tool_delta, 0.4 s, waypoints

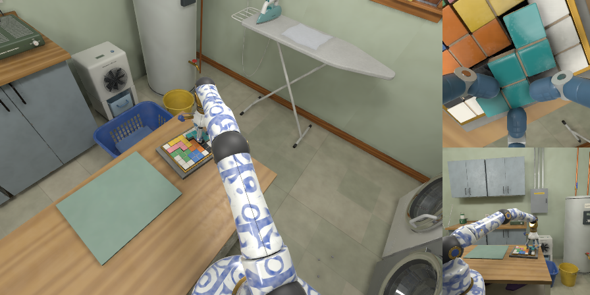R -7 763 647, 0 100 -1, 28 1 96, 27, tips 0 -25 133, 18 11 132, -15 10 132. Base. Camera 805, 8 79 61, 100 -9 0

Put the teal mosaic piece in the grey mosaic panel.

R501504504499504486486t500506497i493495496m506495496 B500500500
